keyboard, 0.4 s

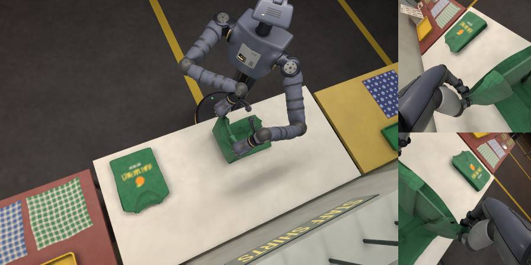R 274 1279 590, 13 99 9, -81 15 -56, 1, tips 15 30 124, 21 46 124, 3 47 125, -13 47 122, -28 49 109. L 354 1279 394, 15 99 5, 93 -16 33, 0, tips 14 -35 124, 21 -48 125, 8 -49 125, -13 -47 122, -27 -49 109. Base. Camera 1584, 10 93 35, 99 -11 0

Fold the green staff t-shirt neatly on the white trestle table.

R> a11 s10 x1 L> a13 s11 e1 B -14 0 0.6
